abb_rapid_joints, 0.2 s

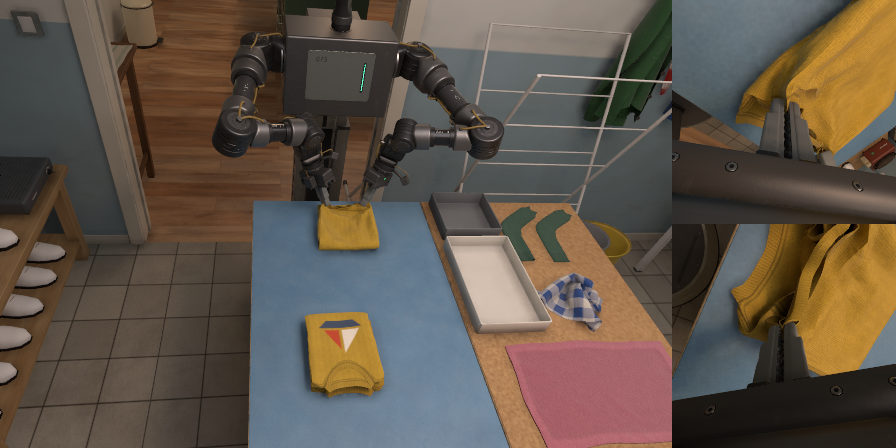R joints 82 14 -108 133 -66 -41 67, 364 -40 878, 24 34 -91, 66 62 41, 3. L joints 80 27 -106 138 -63 -41 55, 366 96 878, 24 -35 -90, 65 -64 42, 3. Torso joints 760. Base. Camera 1520 -261 1889, -71 17 -68, 12 99 11
T_ROB_R: MoveAbsJ [82.5,14.1,-108.5,133.3,-66.2,-40.9,67.4], vmax, fine, tool0;
T_ROB_R: g_MoveTo 3.4;
T_ROB_L: MoveAbsJ [79.7,27.0,-106.3,137.6,-63.5,-41.2,54.7], vmax, fine, tool0;
T_ROB_L: g_MoveTo 3.4;
Set_torso [760.2];
Set_base [0.0,0.0,0.0];

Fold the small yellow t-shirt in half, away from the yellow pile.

T_ROB_R: MoveAbsJ [82.0,14.3,-108.6,133.7,-66.0,-41.3,67.1], vmax, fine, tool0;
T_ROB_R: g_MoveTo 3.3;
T_ROB_L: MoveAbsJ [79.6,26.7,-106.6,137.8,-63.7,-41.0,55.5], vmax, fine, tool0;
